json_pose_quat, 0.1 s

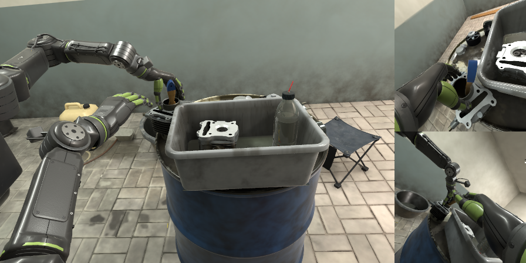R 345 233 210, 17 60 -79, 17 77 62, 14, tips 68 87 86, 29 112 119, 6 120 126, -19 113 120, -42 96 104. L 407 501 129, 16 -11 -98, -72 -70 -4, 75, tips 15 -2 125, 21 -92 126, 4 -93 126, -12 -91 122, -28 -93 108. Camera 571 -315 549, -8 83 -56, 100 5 -8
{"right": {"position": [0.345, 0.233, 0.210], "rotation": [0.051, 0.107, 0.939, 0.323], "gripper": 0.014, "thumb": [0.068, 0.087, 0.086], "index": [0.029, 0.112, 0.119], "middle": [0.006, 0.120, 0.126], "ring": [-0.019, 0.113, 0.120], "little": [-0.042, 0.096, 0.104]}, "left": {"position": [0.407, 0.501, 0.129], "rotation": [0.021, 0.916, -0.389, 0.094], "gripper": 0.075, "thumb": [0.015, -0.002, 0.125], "index": [0.021, -0.092, 0.126], "middle": [0.004, -0.093, 0.126], "ring": [-0.012, -0.091, 0.122], "little": [-0.028, -0.093, 0.108]}}

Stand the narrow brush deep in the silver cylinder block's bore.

{"right": {"thumb": [0.069, 0.088, 0.087], "index": [0.029, 0.111, 0.119]}, "left": {"position": [0.406, 0.502, 0.128], "gripper": 0.070, "thumb": [0.015, -0.004, 0.125], "index": [0.021, -0.090, 0.126], "middle": [0.004, -0.088, 0.125], "ring": [-0.012, -0.088, 0.122], "little": [-0.028, -0.089, 0.109]}}
